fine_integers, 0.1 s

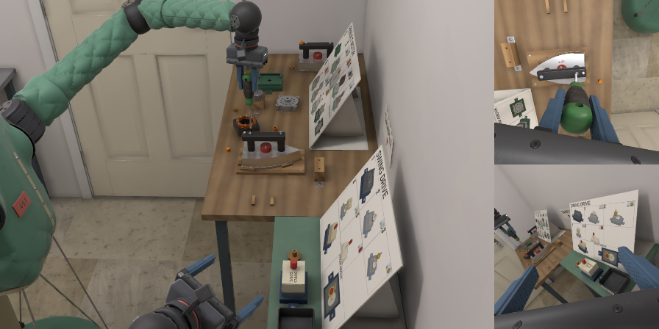R 709 -487 318, 61 76 -22, 71 -65 -27, 110. L 762 303 286, -2 -5 -100, -91 41 0, 31. Base. Camera 757 -1246 1151, -1 80 -60, 100 -3 -5
70929,-48683,31758,-19337,-6154,-13437,11000,76153,30279,28632,16860,-26003,458,3136,0,0,0

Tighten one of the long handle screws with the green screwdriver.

70949,-48697,31725,-19337,-6164,-13447,11000,76208,30263,28702,18832,-24643,476,2181,2,0,4
